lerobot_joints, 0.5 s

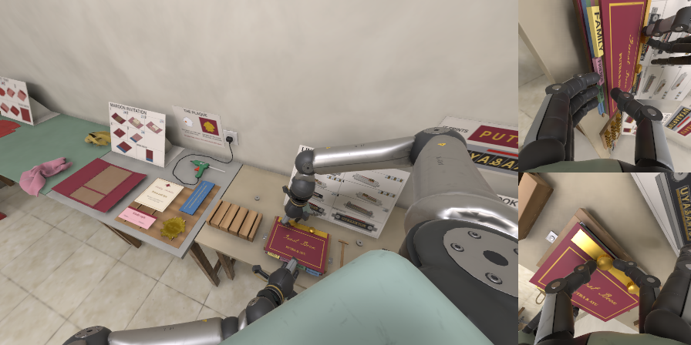R joints 75 64 -102 117 -70 -18 -132, 395 -320 83, 1 0 -100, 4 -100 0, 23, tips 0 -21 145, 23 102 129, 0 20 147, -23 102 129. L joints 34 12 -112 108 28 -48 -147, 258 -231 67, 37 -72 -58, 26 -52 81, 16, tips 0 18 144, 23 -16 147, 0 -16 147, -23 -16 146. Torso joints 828. Base. Head -26 46. Camera 126 -37 756, 62 -30 -72, -44 -90 0
{"right_j1.pos": 75.0, "right_j2.pos": 64.4, "right_j3.pos": -101.6, "right_j4.pos": 117.4, "right_j5.pos": -70.2, "right_j6.pos": -17.6, "right_j7.pos": -131.9, "right_grip.pos": 18, "right_thumb_x.pos": 0.0, "right_thumb_y.pos": -20.9, "right_thumb_z.pos": 145.0, "right_index_x.pos": 23.0, "right_index_y.pos": 102.3, "right_index_z.pos": 129.3, "right_middle_x.pos": 0.0, "right_middle_y.pos": 19.9, "right_middle_z.pos": 146.7, "right_ring_x.pos": -23.0, "right_ring_y.pos": 102.5, "right_ring_z.pos": 129.2, "left_j1.pos": 34.2, "left_j2.pos": 11.7, "left_j3.pos": -112.5, "left_j4.pos": 107.8, "left_j5.pos": 27.5, "left_j6.pos": -48.3, "left_j7.pos": -146.9, "left_grip.pos": 13, "left_thumb_x.pos": 0.0, "left_thumb_y.pos": 17.8, "left_thumb_z.pos": 144.4, "left_index_x.pos": 23.0, "left_index_y.pos": -15.9, "left_index_z.pos": 146.5, "left_middle_x.pos": 0.0, "left_middle_y.pos": -16.1, "left_middle_z.pos": 146.5, "left_ring_x.pos": -23.0, "left_ring_y.pos": -15.9, "left_ring_z.pos": 146.3, "t1.pos": 828.3, "forward.pos": 0.0, "left.pos": 0.0, "turn_left.pos": 0.0, "pan.pos": -26.0, "tilt.pos": 46.2}

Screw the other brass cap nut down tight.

{"right_j1.pos": 73.2, "right_j2.pos": 64.3, "right_j3.pos": -99.2, "right_j4.pos": 117.0, "right_j5.pos": -71.3, "right_j6.pos": -17.7, "right_j7.pos": -106.8, "right_grip.pos": 0, "right_thumb_x.pos": 0.0, "right_thumb_y.pos": -3.0, "right_thumb_z.pos": 137.7, "right_index_x.pos": 23.0, "right_index_y.pos": 93.1, "right_index_z.pos": 136.9, "right_middle_x.pos": 0.0, "right_middle_y.pos": -7.3, "right_middle_z.pos": 134.3, "right_ring_x.pos": -23.0, "right_ring_y.pos": 93.5, "right_ring_z.pos": 136.9, "left_j1.pos": 34.3, "left_j2.pos": 11.7, "left_j3.pos": -112.3, "left_j4.pos": 107.7, "left_j5.pos": 27.2, "left_j6.pos": -48.1, "left_j7.pos": -146.8, "left_grip.pos": 13, "left_thumb_x.pos": 0.0, "left_thumb_y.pos": 18.7, "left_thumb_z.pos": 144.3, "left_index_x.pos": 23.0, "left_index_y.pos": -9.9, "left_index_z.pos": 145.5, "left_middle_x.pos": 0.0, "left_middle_y.pos": -16.7, "left_middle_z.pos": 146.4, "left_ring_x.pos": -23.0, "left_ring_y.pos": -16.0, "left_ring_z.pos": 146.1, "t1.pos": 828.3, "forward.pos": -0.1, "left.pos": -0.1, "turn_left.pos": 0.0, "pan.pos": -25.9, "tilt.pos": 46.3}
